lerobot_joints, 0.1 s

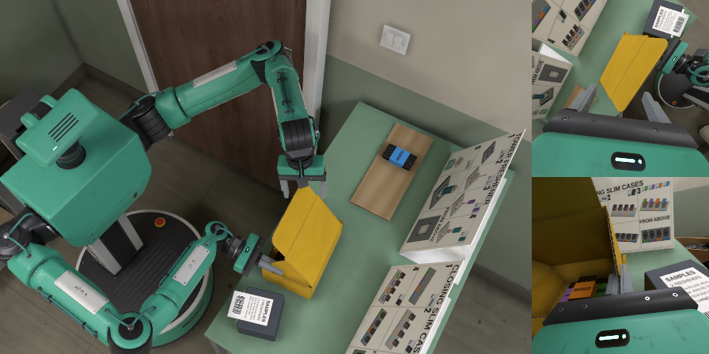R joints 89 1 -107 101 4 -86 106, 626 155 115, 96 21 -18, 21 -98 1, 2. L joints 119 52 -91 94 105 -97 -15, 602 298 338, 22 -11 -97, -85 -51 -14, 85. Torso joints 578. Base. Camera 945 -250 1567, -32 37 -87, 79 61 -3
{"right_j1.pos": 88.7, "right_j2.pos": 1.4, "right_j3.pos": -107.5, "right_j4.pos": 101.3, "right_j5.pos": 4.4, "right_j6.pos": -85.9, "right_j7.pos": 105.9, "right_grip.pos": 2, "left_j1.pos": 119.2, "left_j2.pos": 51.9, "left_j3.pos": -90.6, "left_j4.pos": 94.2, "left_j5.pos": 105.5, "left_j6.pos": -97.2, "left_j7.pos": -15.0, "left_grip.pos": 77, "t1.pos": 577.9, "forward.pos": 0.0, "left.pos": 0.0, "turn_left.pos": 0.0}

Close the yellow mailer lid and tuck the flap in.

{"right_j1.pos": 88.5, "right_j2.pos": 1.5, "right_j3.pos": -107.1, "right_j4.pos": 101.2, "right_j5.pos": 5.6, "right_j6.pos": -85.5, "right_j7.pos": 105.6, "right_grip.pos": 0, "left_j1.pos": 116.0, "left_j2.pos": 46.9, "left_j3.pos": -92.0, "left_j4.pos": 87.3, "left_j5.pos": 105.4, "left_j6.pos": -99.5, "left_j7.pos": -25.5, "left_grip.pos": 77, "t1.pos": 578.9, "forward.pos": 0.0, "left.pos": 0.0, "turn_left.pos": 0.0}
